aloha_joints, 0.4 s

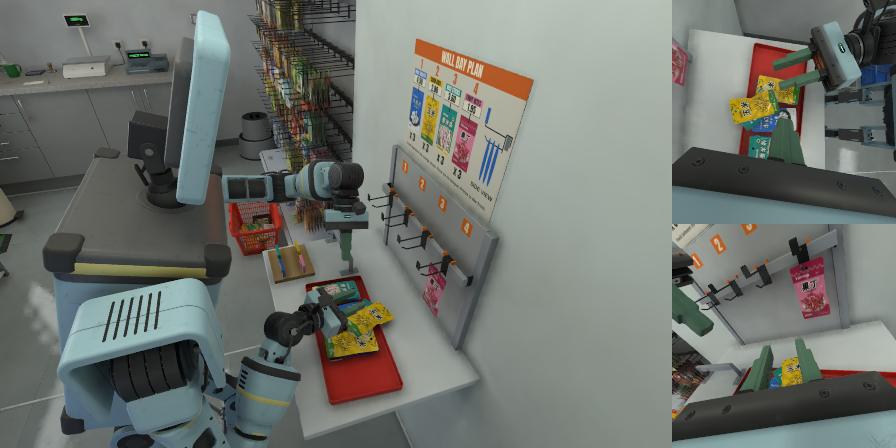R joints 21 17 -44 135 -26 -56 -136, 434 -48 980, 92 32 -21, 29 -94 -16, 32. L joints 83 26 -51 105 90 -97 152, 439 50 1045, -14 -46 -88, -98 18 7, 0. Torso joints 463. Base. Camera 207 -622 1674, 24 77 -59, 96 -29 0
[1.451, 0.462, -0.890, 1.824, 1.577, -1.701, 2.654, 0.00, 0.362, 0.295, -0.760, 2.360, -0.450, -0.976, -2.372, 0.29, 0.463, 0.000, 0.000, 0.000]

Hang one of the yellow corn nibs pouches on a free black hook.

[1.451, 0.461, -0.890, 1.824, 1.577, -1.702, 2.654, 0.00, 0.697, 0.429, -0.684, 2.164, 0.347, -1.217, -2.363, 0.29, 0.463, 0.000, 0.000, 0.000]
